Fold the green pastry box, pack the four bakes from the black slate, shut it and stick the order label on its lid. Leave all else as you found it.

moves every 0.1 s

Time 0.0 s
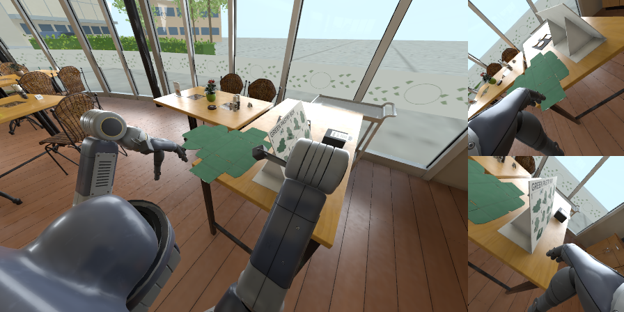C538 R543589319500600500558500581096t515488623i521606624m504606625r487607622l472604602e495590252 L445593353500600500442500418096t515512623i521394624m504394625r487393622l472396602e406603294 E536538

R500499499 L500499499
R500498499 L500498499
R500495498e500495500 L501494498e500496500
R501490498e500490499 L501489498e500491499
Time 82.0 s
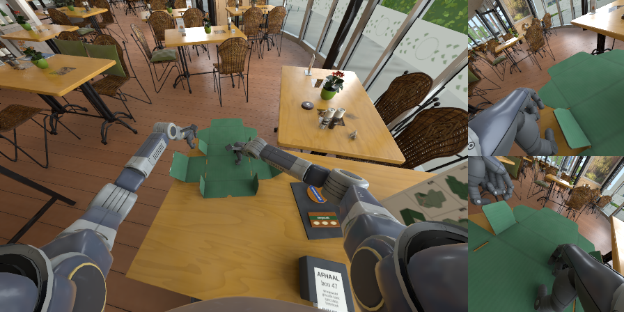C552 R501664377474597497486499599026t516518607i516576608m506543574r490540566l479539560e578602301 L448654395525597504502503400026t517482606i516425607m506456574r490460566l479461560e416605291 E497552

R500507499 L501510499
L500503499
Rt499500500
Ri500499500
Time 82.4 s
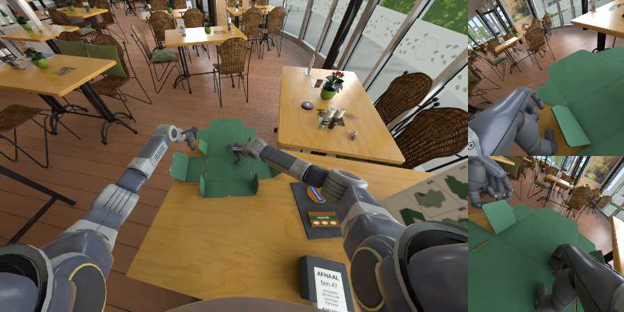C552 R502664378474597497486499599026t517519606i516576608m506543574r490540566l479539560e578602302 L448656396525597504502504400026t517482606i516425607m506456574r490460566l479461560e417606291 E497552

L502499500
L508496500
R501504499 L515493500
L521492500500502498500
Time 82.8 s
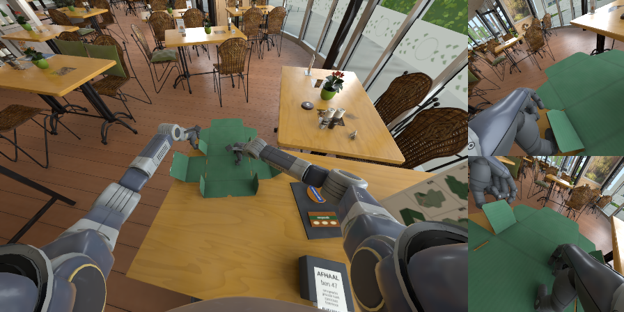C552 R502664378474597497486499599026t517519606i516575608m506543574r490540566l479539560e578602302 L453654396525597504502504400026t517482606i516425607m506456574r490460566l479461560e418606292 E497552

L525492500500505495500e504496507
Ri499500500e499498503 L528493499500507494500
Rt498500501 L528496498500507494500
L528501498500505494500t501500500
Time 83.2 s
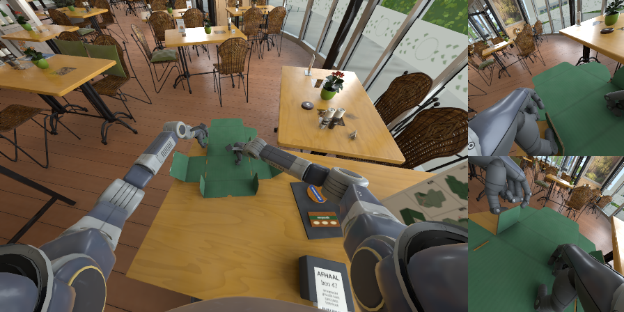C552 R502664378474597497486499599026t517519606i516575607m506543574r490540566l479539560e578601303 L465652396534594501492504400026t516482606i516425607m506456574r490460566l479461560e421605294 E497552

R501504499500500500500 L528506498499504494500
L526512499499504495500
L522516499500503496500
Rt498499501 L517518499
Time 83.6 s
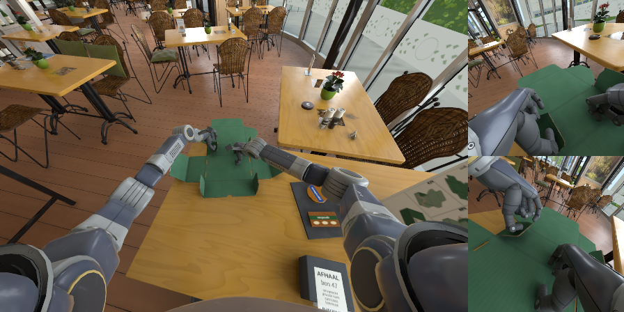C552 R501664378474597497486500599026t517519606i516575607m506543574r490540566l479539560e578601303 L475657395540591498488503401026t517482606i516425607m506456574r490460566l479461560e427606296 E497552

L512516500
L506509500
R501503499 Lt500500501
R502494497500498499500 L494492499
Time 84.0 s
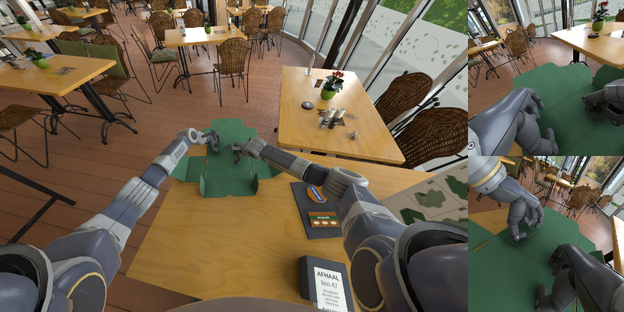C552 R501664377474597497486500599026t517518606i516575607m506543574r490540566l479539560e578601303 L479661396541591498488504401026t517482606i516425607m506456574r490460566l479461560e430606297 E497552

R503483496501496498500 L489483499500500501500
R504469495502492497500t500500501 L487475497500501503500t499500500
R505461494501488496500t501500500 L488469496501502505500
R505460492501481495500e515473509 L492465495502504507500e486487504
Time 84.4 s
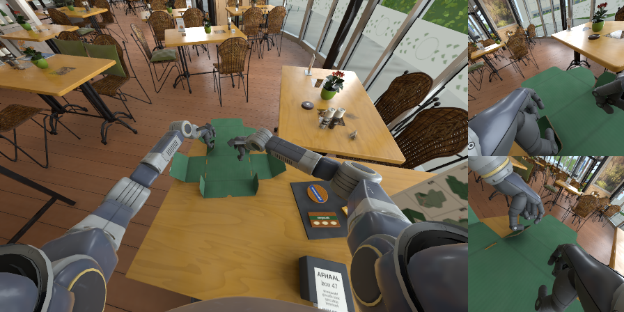C552 R504651375480598495471499596026t515518607i516575608m506543574r490540566l479539560e583596303 L473649395535593499485504401026t516482607i516425607m506456574r490460566l479461560e424605295 E497552

R506463492502476495500i500501500e514472508 L496465495501505508500
R505471494502479496500t501500499i500501500e510479506 L497471496501504507500
R503480495501485497500i500499500e505486504 L498480497501503506500
R501489496500492498500i500499500 L499490498500502503500
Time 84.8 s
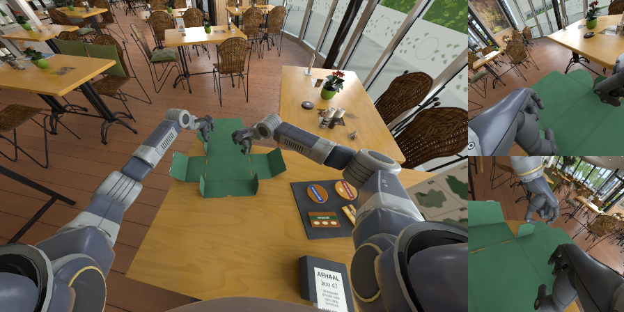C552 R506639372488599493446500584026t517518606i516575608m506543574r490540566l479539560e588586306 L471638393526597499480504402026t516482607i516425607m506456574r490460566l479461560e420600297 E497552

hold
hold
L500499499
hold
Lt500501501i500499503m500500501
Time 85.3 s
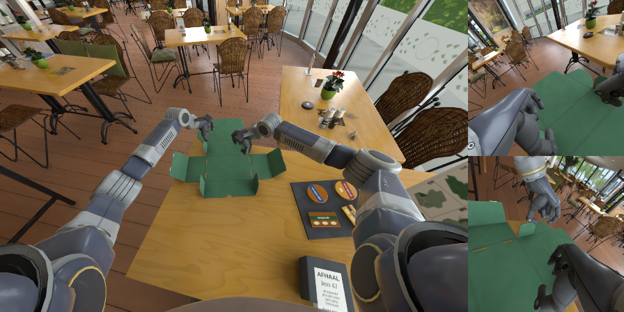C552 R506639372489599492445500584026t517518606i516575608m506543574r490540566l479539560e588585306 L471638393526597498479503402026t516482607i516425608m506456574r490460566l479461560e420599298 E497552

Lt501505509i500492511m500499514r500500504l500501501
Lt502515515i501480516m499488534r499497528l501502516
Lt501524514i503475512m498458546r497469552l499488540
Lt500523507i505481504m499446534r498438547l494454545
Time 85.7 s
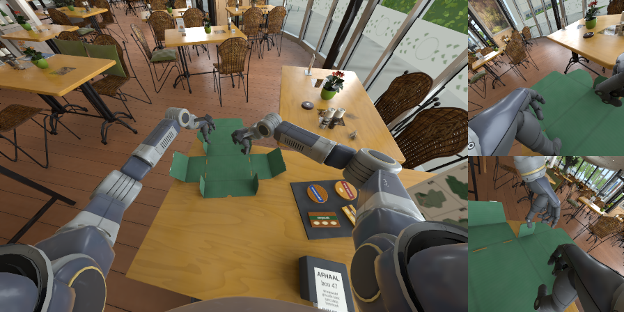C552 R506639372488599492445500584026t517518606i516575608m506543574r490540566l479539560e588585306 L471638393526597498479503402071t518502623i518400624m504431619r488445610l479458591e420599298 E497552

Li503491500m499454515r499439524l492435523
Lt498505500i502497500m500475502r500469504l495453503
Lt498503500m500489500r500487498l499476493
hold
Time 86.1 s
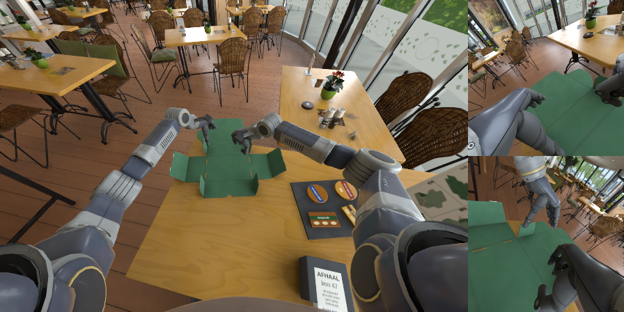C552 R506639372488599492445500584026t517518606i516575608m506543574r490540566l479539560e588585306 L471638393526597498479504402096t516512623i521394624m504395626r488396622l472398604e420599298 E497552

Ri500501501 Lr500495499l500496498
Rt501498506i500505508m499500507r500499502
Rt501490513i501515515m499504524r499499518l501498508
Rt500480516i502524514m498529544r498514542l500504531
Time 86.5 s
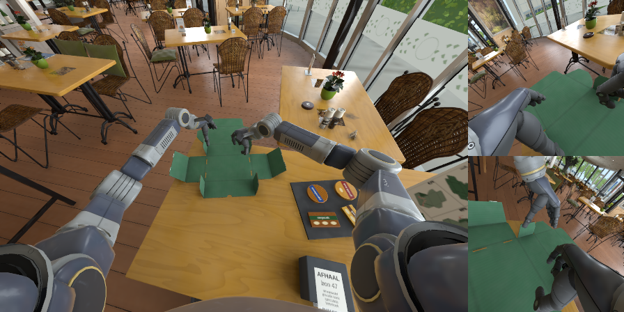C552 R506639372488599492445500584039t518512616i516587621m506544592r490538578l479537565e588585306 L471638393526597498479504402096t516512623i521394624m504394626r488393621l472396602e420599298 E497552

Rt497474510i504524507m498552541r497551551l496531547
Rt499480503i504513501m499551523r498564534l492561534
Rt500491500r500544512l491557511
Rt500498500i501500500m500516500r501519499l498532495
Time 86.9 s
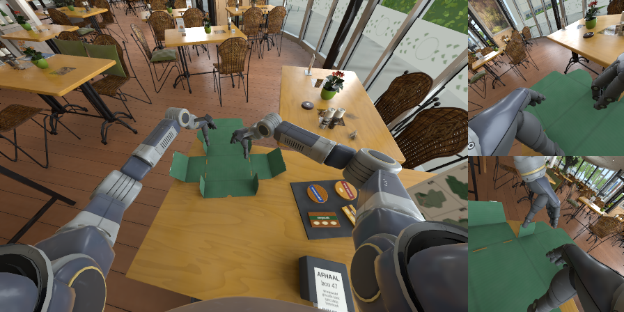C552 R506639372488599492445500584096t516489623i520602625m504599625r488599623l471597606e588585306 L471638393526597498479503402096t516512623i521394624m504394626r488393621l472396602e420599298 E497552

Rt499499500m500509500r500509499l500512494
Rl501506497
hold
R500499499501498500500t500511501i500492501m500491500r500491499l500496503 L500499495501502501500t499487501i500508501m500508500r500509500l500506503
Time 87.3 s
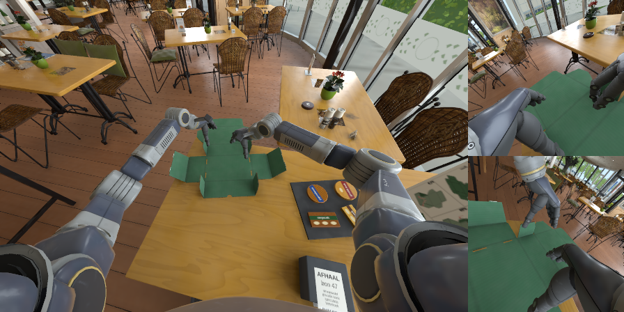C552 R506639372489599492445500583096t515489623i521604625m504606625r488606622l472604602e588585306 L471638393526597498479504402096t516512623i521395624m504394626r488393621l472396602e420599298 E497552

R500499498502493499500i500488501m500488500r500488500l501491505 L500498490501505501500t499484501i500512501m500512500r500512500l500508504
R500499496503488499500t500512501m500489500r500489499 L499498483502509502500t500486501i500513501m500511500r500512500
R499498495504484498500t500505500i501495498m500495500l501493503 L498497476504513504500t500488500i500511500m500511500r500512500l500505502
R499498495504483498500t500503500i501501499m500496500r500496500l500497501 L497496469505517505500t500487500i500511500m500512500r500512500l500510503
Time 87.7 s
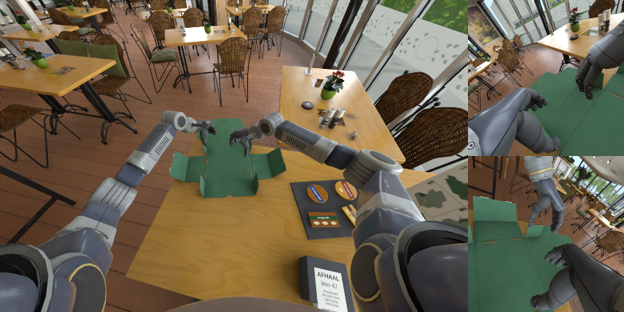C552 R506639371492600495429498571076t515502625i521591626m504593625r488593621l473594607e589586305 L470637385521598499463507407067t515492625i521412626m504410626r488410622l472405607e416602293 E497552

R499498495504482498500t500502500i500502500m500499500l500498501 L497495466505519505500t500488500i500510500m500512500r500512500l500517503
R499498495505482498500t500509500i500498500m500497499 L497497465505519505500t500489500i500511500m500512500r500512500l501518502
R499498494505482498500t500503500i500498500m500499500e497499502 L497497464505520505500t500491500i500512500m500512500r500512500l501513500e486507483
R500499494504482498500t500507500i500495500m500498500e496498503 L497496464505520505500t500497499i500502499m500502499r500505500l500503500e486505484
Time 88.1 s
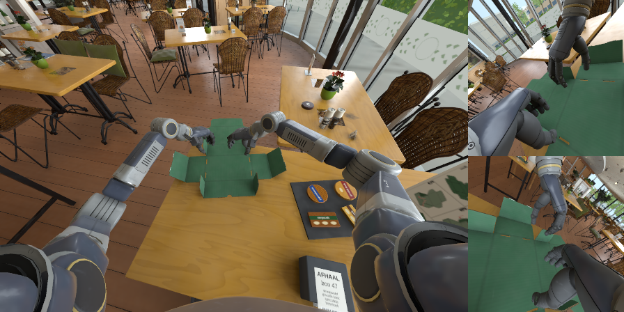C552 R505638370495600500414496551068t515507625i521590626m504591625r488591622l473593608e588586306 L469636372514599502440510421041t515480625i521424626m504424626r488424622l473424609e410607285 E497552

R499499495504482498500t500495500i500501500m500500501 L497496464505520506500t502482496i500509498m500505498r500505500l500502500e488505484
R499499496504482498500i500501500 L498496464505520506500t501500500i500502500m500501500e490504484
R500500496505482498500 L497497464505520505500t501487497i500510498m500506499r500502500
R500501495505482497500 L497497464505520505500t499507502i500499501m500501501
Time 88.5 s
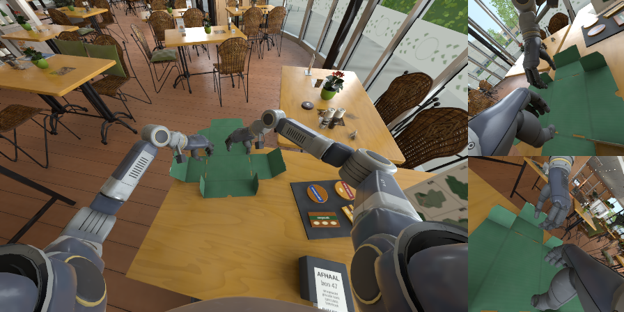C552 R505639368498600507402497522073t515503625i521590626m504591626r488591622l473593608e587586307 L467635354506599509416510447024t516469622i521433624m504429624r488429622l473426609e405610276 E497552

R499502495504482497500 L497497464504520506500t500497500i500502500m500501500
R499503496504483498500 L497496465504520506500t499508502i500496501m500500501
R500506495503485499500 L497497465505520505500
R500510496502490499500 L497498468505519505500e491499488
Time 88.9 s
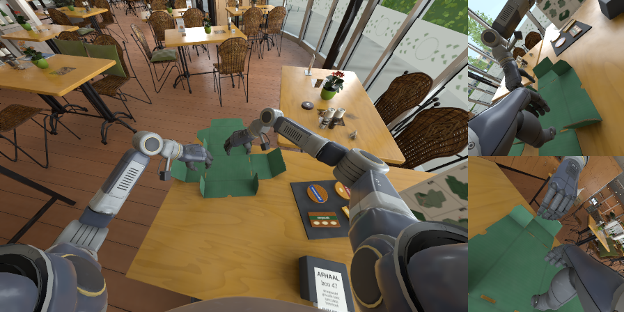C552 R505641367499599512400499498073t515503625i521590626m504591626r488591622l473593608e584588308 L466633340501599516403506475032t515476624i521429625m504429625r488428622l473426609e402612268 E497552

R500514497501496499500 L497498472504519506500
R500517498 L498500476503515505500
R500519499e496506499 L499505479502509503500
R500518499 L499510483501505501500
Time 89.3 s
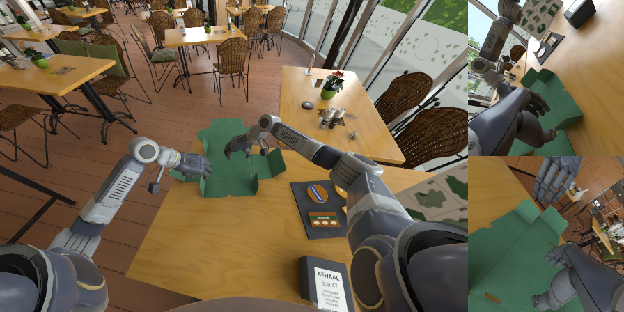C552 R505649367499599512400500496073t515503625i521590626m504591626r488591622l473593608e582590307 L465634330499598521400500494033t515477625i521429625m504429625r488428622l473426609e399612264 E497552

R501516499 L500514488
R501514499501500500500 L500515492
R500510499 L500512495
R500506499 L500508497
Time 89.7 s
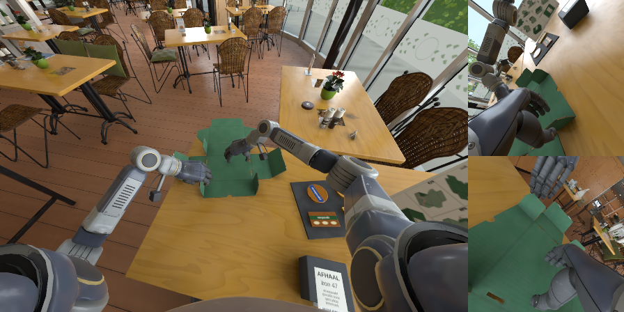C552 R505654367499599513400500496073t515503625i521590626m504591626r488591622l473593608e581593306 L465640327499598521400500495033t515477625i521429625m504429625r488428622l473426609e401616258 E497552

hold
L501500499
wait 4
R501499499
hold
hold
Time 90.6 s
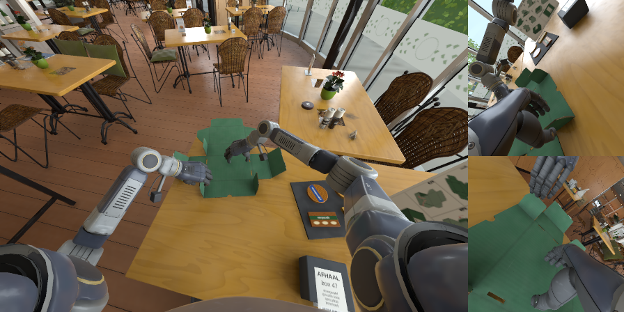C552 R505655367499599513400500496073t515503625i521590626m504591626r488591622l473593608e580594306 L465641327499598521400500495033t515477625i521429625m504429625r488428622l473426609e401616257 E497552

hold
R501507499500499500500 L500507499
R501515500 L500514499
R501516499 L500518499
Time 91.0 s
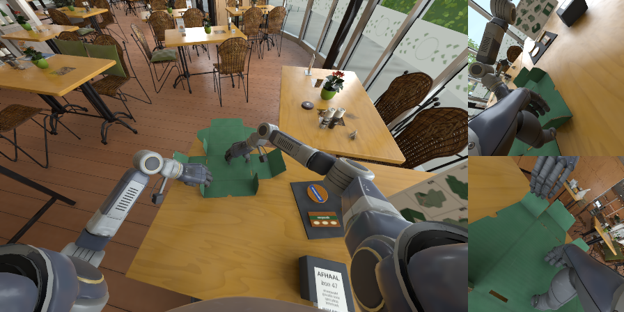C552 R505659367499599512400500495073t515503625i521590626m504591626r488591622l473593608e579595306 L465645327499598521400500495033t515477625i521429625m504429625r488428622l473426609e402617256 E497552

R500514499 L500519499
R501515499 L501517499
R502520499t500501500 L500514500
Ri500502500m500500499 L500509502
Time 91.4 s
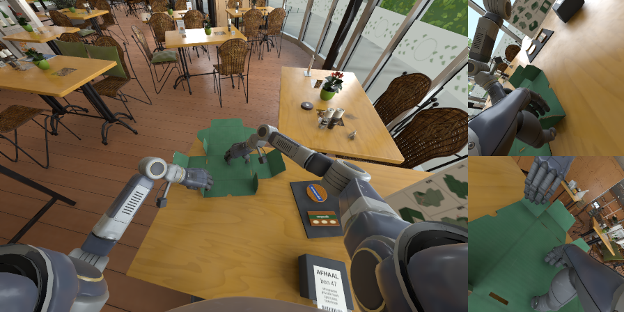C551 R505660369498599513400498495074t514501624i521588625m504591626r488591622l473593608e578597308 L465652328499598521400500495033t515477625i521429625m504429625r488428622l473426609e405620255 E497552

R503521499i500503500
Rt501503501
Ri501504500 Lt500495500i500503500m500504500r500504500l500504500
Lt500494500i500504500m500505500r500505500l500505500
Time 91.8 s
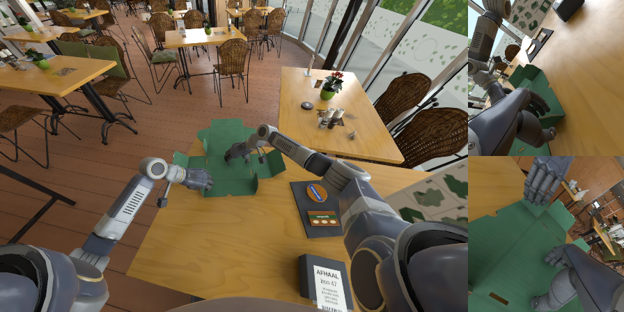C551 R505660368498599513400499495074t514501624i521589625m504591625r488591622l473593608e578597308 L465652328499598521400500495029t515475625i521430625m504431625r488431622l473429609e405620255 E497552

Rt501504500i501505500 Lt500494500i500504500m500505500r500505500l500505500
Lt500495500i500504500m500505500r500505500l500505500
Rt501505500i501505500 Lt500496500i500504500m500505500r500505500l500505500
Ri501505500 Lt500495500i500504500m500505500r500505500l500505500
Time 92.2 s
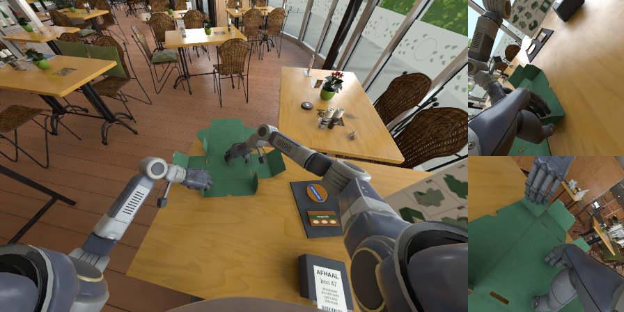C551 R505660369498599513400499495074t515502624i521590625m504591625r488591622l473593608e578597307 L465652328499598521400500495017t515468625i521436625m504437626r488437622l472435609e405620255 E497552

R502520499 Lt500495500i500504500m500505500r500505500l500505500
Rt502505501i501505500e496502501 Lt500495500i500504500m500505500r500505500l500505500
Lt500495500i500504500m500505500r500505500l500505500
Lt500495500i500504500m500506500r500505500l500506500
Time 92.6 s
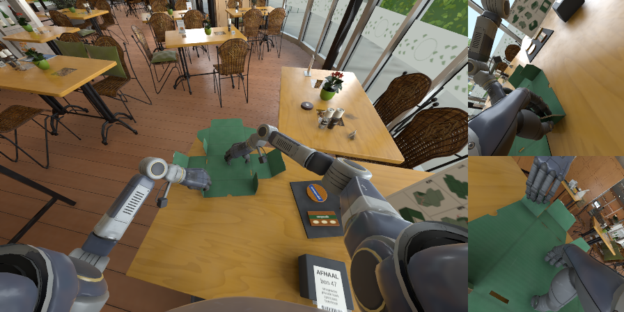C551 R505660369498599513400499495073t515502624i521590625m504591625r488591622l473593608e578596308 L465652328499598521400500495005t515462625i521441625m504444626r488443622l472441609e405620255 E497552

Rt501505501 Lt500495500i500505500m500506500r500505500l500506500
Ri501506501 Lt500495500i500505500m500505500r500505500l500505500
Lt500499499i500505500m500500499
R501521499499499499500t501505501 Li500505500r500501500
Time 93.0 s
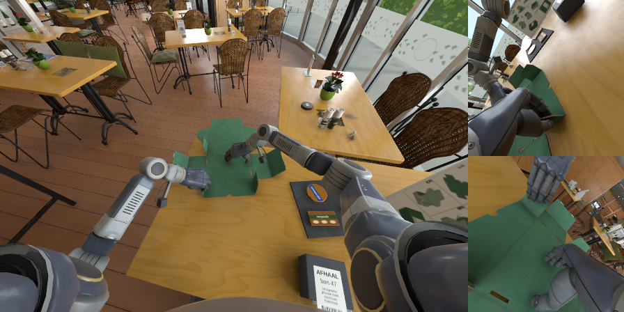C551 R505660369498599513400498495073t515503624i521590626m504591625r488591622l473593608e578596308 L465652328499598521400500495001t515462625i521446626m504446626r488447622l472447609e405620255 E497552

R501521499i500506500 Lt500492497i500502499m500504498r500502499l500503500
Lt501483495i500504498m500506499
Ri500506499 Lt502477492i499507496m500507498r500503499
Rt500505500i500505499m500499500 Lt503476491i499509496m500507497
Rt500509500i500501499m500498500 Lr501504498l501502499
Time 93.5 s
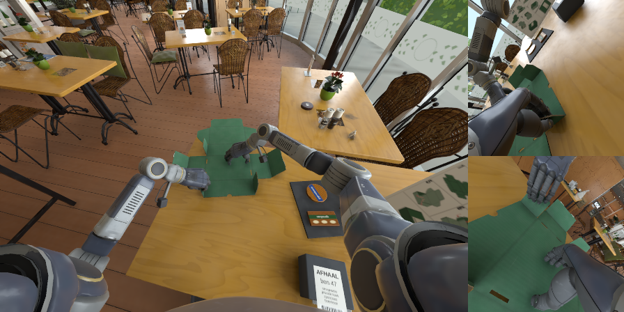C551 R505660369498599512400499494073t515503624i521590626m504590625r488591622l473593608e577595308 L465652328499598521400500495000t515460625i521447625m503447626r487448622l472449610e405620255 E497552

Rt500512500i500498500m500497500 Lt503478491m501508496
Rt500509500m500498500
Rt500507500m500500501
Rt500505500i500499500m500501500
Rt500504501
Ri500500501m500501500
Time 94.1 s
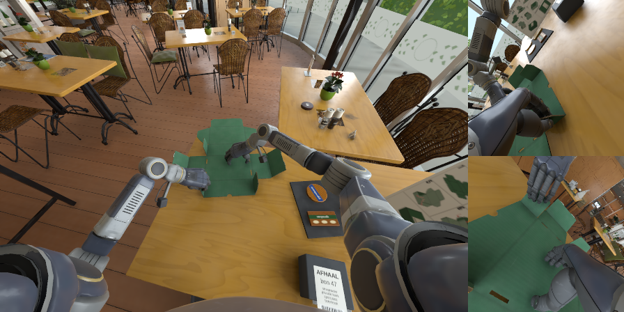C551 R505660369498599512400499495073t515502624i521590625m504589625r488591622l473593608e577596308 L465652328499598521400500495000t515460625i521447625m504447626r488448622l472450609e405620255 E497552

Rt500503501i500501501 L500501503
L500502504
Ri500502500 L500502504
hold
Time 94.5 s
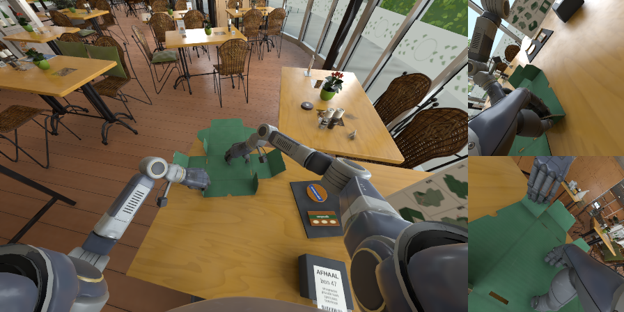C551 R505660369498599512400498495073t515501624i521589626m504590625r488591622l473593608e577596308 L465652329499598521400500496000t515460625i521447625m504448626r488448622l472450609e405620256 E497552

hold
Rt500503500 L500496510
L501490517
L501488523e493488524
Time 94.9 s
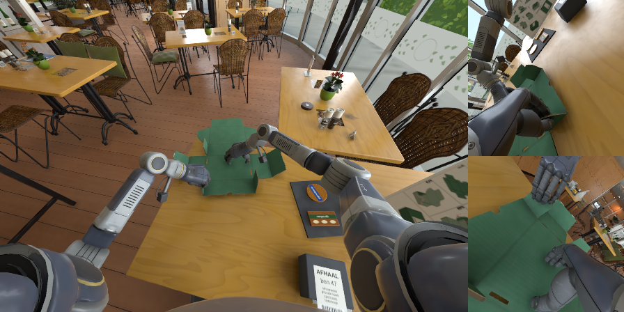C551 R505660369498599513400498495073t515501624i520589625m504590625r488591622l473593608e577596309 L465649332499598520400500496000t518460625i521447625m504448626r488448622l472450609e404618260 E497552

L501489528t500478491i500507497m500509495r500502499l500501500
Ri501502500 L500492531
L500496531501499500500t497478491m501509495r501504498
L500501531
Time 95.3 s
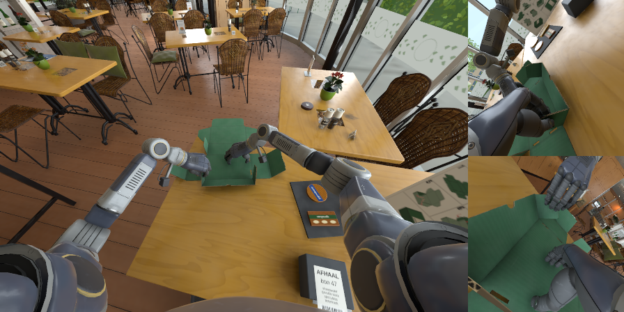C551 R505660369498599513400499495073t515502624i519590625m504590625r488591622l473593608e578596308 L465645342499598520400500495000t518460625i521448624m503447626r487447622l472451609e403613271 E497552

L500505531
L500509528
L500510522t498483494i499504499m500507497r500503498
L500508514t500494499i500501500m500503499r500501499
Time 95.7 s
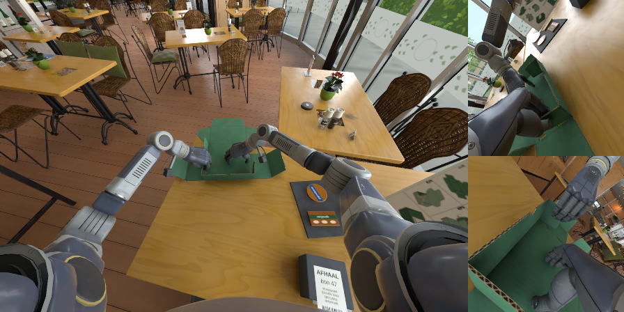C551 R505660369498599513400499495073t515502624i519590625m504590625r488591622l473593608e578596308 L465648352499598520400500495000t516460625i521447625m504447626r488446622l472451609e404610278 E497552

Lt501501500i500499500m500499500r500499500l500499500
Lt501502500i500498500m500498500r500498500l500497500
Lt501503499i500497499m500496499r500496500l500496500
Lt500503500i500496500m500496500r500495500l500495500
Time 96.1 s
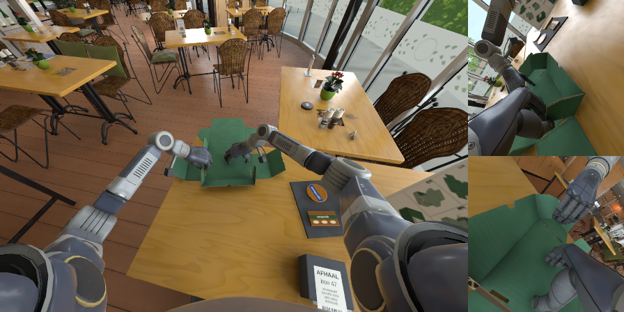C551 R505660369498599513400499495073t515502624i520590625m504590625r488591622l473593608e578595308 L465648353499598521400500495004t517464625i521445624m504444626r488443622l472448609e405610278 E497552

Lt499511499i500487500m500488499r500491500l499486500
Lt498514499i500484501m500485499r500486500l499484500
Li500489501r500490500l500484500
Lt499506500m500495500r500493500l500490500
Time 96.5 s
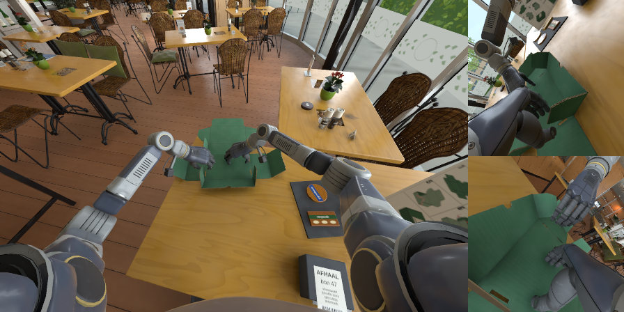C551 R505660369498599513400499495073t515502624i520590625m504590625r488591622l473593608e578595308 L465648353499598521400500495033t516477624i521430625m504429625r488430622l472430609e405610278 E497552

Li500499500l501495500
hold
L500499502t500499500
L500490503
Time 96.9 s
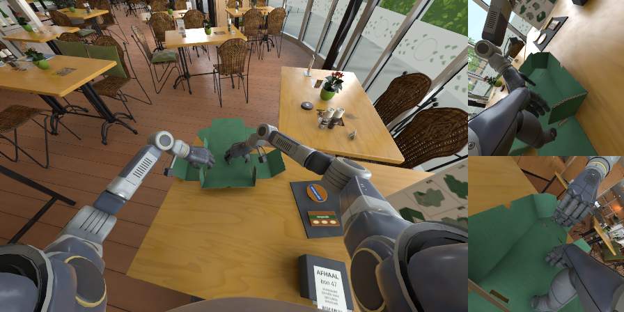C551 R505660369498599513400499495073t515502624i520590625m504590625r488591622l473593608e578595308 L465648353499598521400500495034t515478625i521429625m504429625r488428622l473427609e405610278 E497552

L500480505e494489508
L500472508
L500469512501500500500
L498478525508500500500
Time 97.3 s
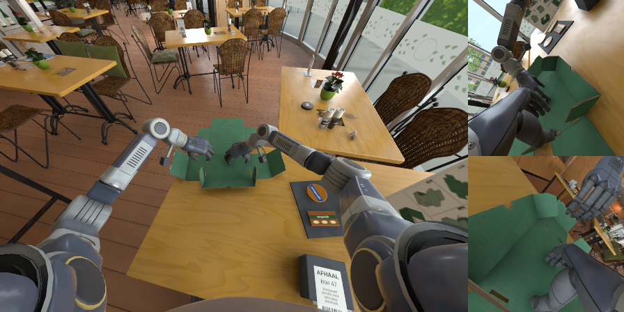C551 R505660369498599513400499495073t515502624i520590625m504590625r488591622l473593608e578595308 L464635358499597524400500495033t515477625i521429625m504429625r488428622l473427609e403604283 E497552

L496489537516500501500
L495498545521500501500e504500504
L495504547522500501500e506502503
L496510542517500501500
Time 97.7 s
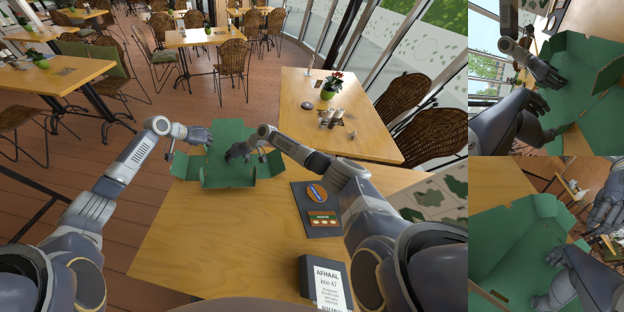C551 R505660369498599513400499495073t515502624i520590625m504590625r488591622l473593608e578596308 L462634377498586551400500495033t515477625i521429625m504429625r488428622l473427609e405603286 E497552

L497515534511500501500
L498517525506500501500
L499516516
L500510508
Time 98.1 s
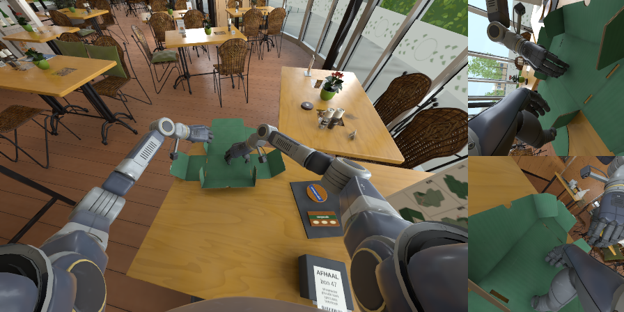C551 R505660369498599513400499495073t515502624i520590625m504590625r488591622l473593608e577595308 L461640387497582557400500495033t515477625i521429625m504429625r488428622l473427609e409604289 E497552

L500504503
hold
hold
L500509507
L500516513
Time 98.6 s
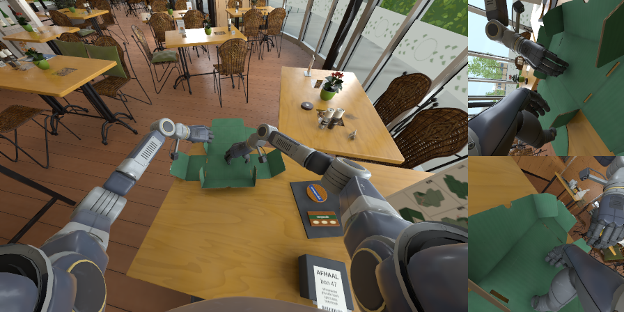C551 R505660369498599513400499495073t515502624i520590625m504590625r488591622l473593608e577596308 L461642388497582557400500495033t515477625i521429625m504429625r488428622l473427609e411604290 E497552

L500519515500500499500
L499519515
L499519515500501500500
L500516513
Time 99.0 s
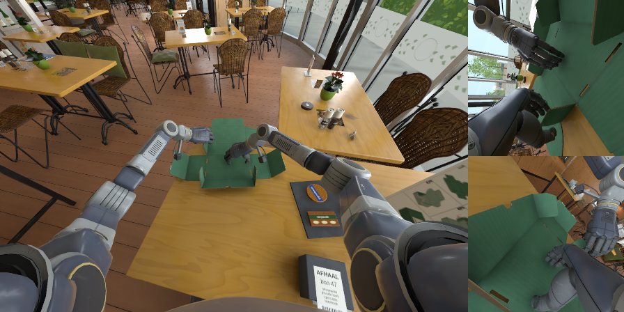C551 R505660369498599513400499495073t515502624i520590625m504590625r488591622l473593608e577595308 L461649394498582557400500495033t515477625i521429625m504429625r488428622l473427609e416604294 E497552

L500509507
hold
L500501501
Lt500495500i500503500m500504500r500505500l500504500
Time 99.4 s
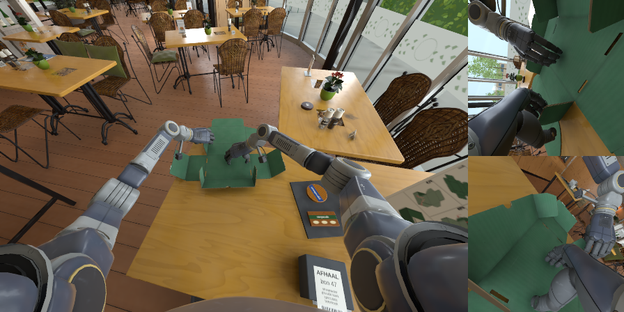C551 R505660369498599513400499495073t515502624i520590625m504590625r488591622l473593608e577595308 L461652396498582557400500496033t515477625i521429625m504429625r488428622l473427609e418603295 E497552

Lt500494500i500504500m500505500r500506500l500505500
Li500504500m500505500r500506500l500505500
Lt500495500i500504500m500505500r500506500l500505500
Lt500496500i500504500m500505500r500506500l500505500
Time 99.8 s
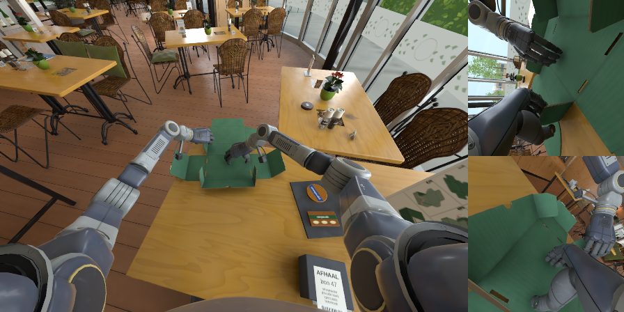C551 R505660369498599513400499495073t515502624i520590625m504590625r488591622l473593608e577595308 L461652396498582557400500496020t516470625i521435625m504436625r488437622l473434609e418603295 E497552

Lt499496500i500504500m500505500r500506500l500505500
Lt499495500i500504500m500505500r500506500l500505500
Lt500495500i500504500m500505500r500506500l500505500
Lt500495500i500504500m500505500r500506499l500505500
